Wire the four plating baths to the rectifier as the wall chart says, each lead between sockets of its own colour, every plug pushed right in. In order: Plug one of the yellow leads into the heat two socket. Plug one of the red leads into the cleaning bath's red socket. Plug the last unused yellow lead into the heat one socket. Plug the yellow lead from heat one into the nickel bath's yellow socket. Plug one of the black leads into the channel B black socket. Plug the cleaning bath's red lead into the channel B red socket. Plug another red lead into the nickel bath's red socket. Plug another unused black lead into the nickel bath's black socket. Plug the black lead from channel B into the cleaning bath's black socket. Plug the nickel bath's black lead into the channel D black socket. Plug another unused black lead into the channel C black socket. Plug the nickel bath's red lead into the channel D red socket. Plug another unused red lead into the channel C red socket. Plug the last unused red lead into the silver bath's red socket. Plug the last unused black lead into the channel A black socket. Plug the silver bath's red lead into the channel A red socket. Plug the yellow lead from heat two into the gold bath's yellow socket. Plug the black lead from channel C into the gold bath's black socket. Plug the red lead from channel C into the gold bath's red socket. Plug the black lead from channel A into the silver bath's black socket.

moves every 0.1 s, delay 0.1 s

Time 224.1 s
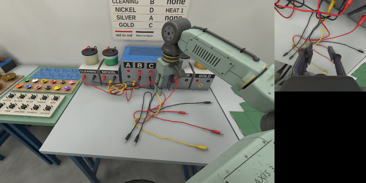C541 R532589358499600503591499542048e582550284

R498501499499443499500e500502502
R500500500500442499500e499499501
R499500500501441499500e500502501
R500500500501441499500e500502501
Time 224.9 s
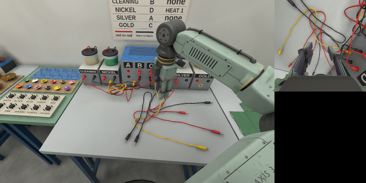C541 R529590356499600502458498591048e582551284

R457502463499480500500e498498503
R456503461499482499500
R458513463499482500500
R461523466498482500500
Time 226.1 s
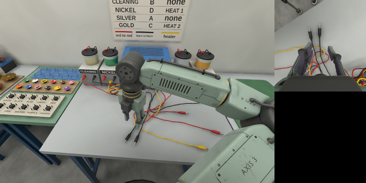C541 R499605329500600499415500552048e580558292

hold
R497507495500500500470
R495515489
R494519486499500500500
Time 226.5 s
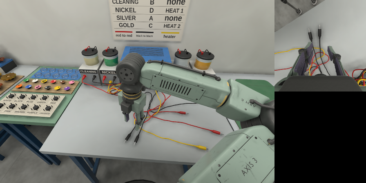C541 R498607328499600499415500553043e580558292

R495519488
R494520489e501506501
R495519490e501505500
R497514494499500500500e502504500
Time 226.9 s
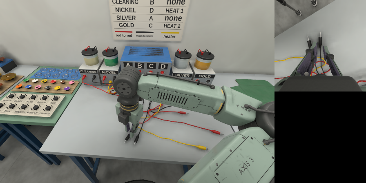C541 R496615323500600498415500553018e580562292

R499509497
hold
hold
R500500500500500501491
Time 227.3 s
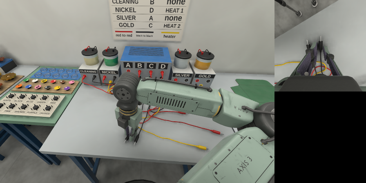C541 R495618322500600498415501552018e580563292

R500500500500500501482
hold
hold
hold
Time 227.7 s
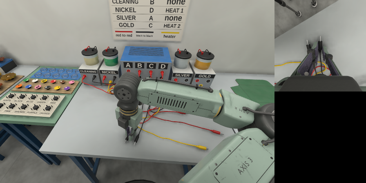C541 R495618322499600498415500552011e581563292

hold
hold
hold
R502486504
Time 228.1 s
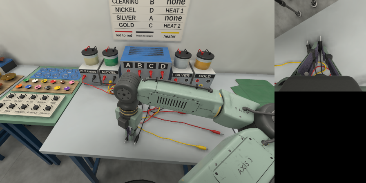C541 R495618322499600498415500552011e581563292

R503472510500501500500
R502465520500507500500e493479503
R499465530500514500500
R497469538499518500500
